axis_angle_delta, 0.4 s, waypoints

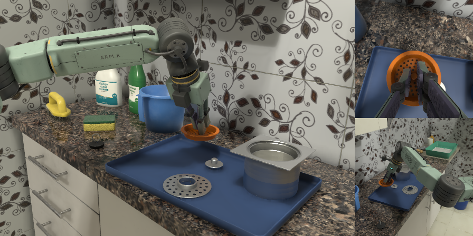R 812 197 919, 47 17 -87, 33 -94 -1, 10. Base. Camera 235 -420 1211, 60 73 -31, 78 -63 1

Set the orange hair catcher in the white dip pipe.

position: 0.9 -9.0 4.5; rotation: -0.06 -0.01 -1.00 5.8; gripper: 0.0
base: 0.0 0.0 0.0
